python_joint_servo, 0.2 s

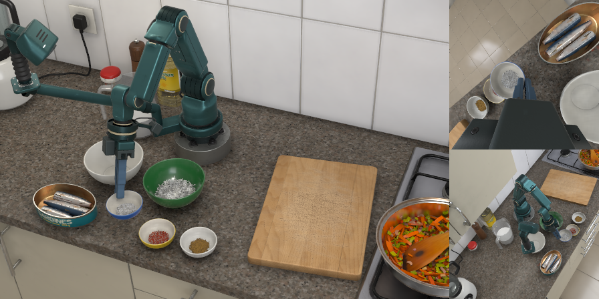R joints 50 14 119 5 27 34, 177 -262 987, 26 -25 -93, -97 -6 -25, 4. Camera 1450 -423 2128, -73 24 -64, 35 93 -5
arm.servo_j([0.881, 0.242, 2.070, 0.093, 0.470, 0.590])
arm.gripper.move(0.004)

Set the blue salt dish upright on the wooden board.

arm.servo_j([0.862, 0.219, 2.064, 0.096, 0.502, 0.593])
arm.gripper.move(0.000)
